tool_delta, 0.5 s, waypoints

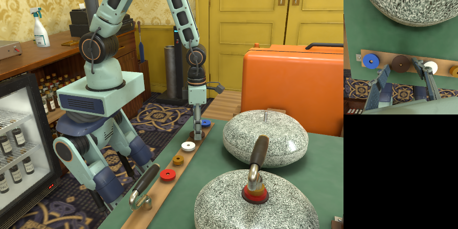R 64 527 942, -1 100 0, -3 0 -100, 72. Base. Camera 1325, -3 44 90, 100 6 0

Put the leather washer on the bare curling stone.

R500500503500501500468
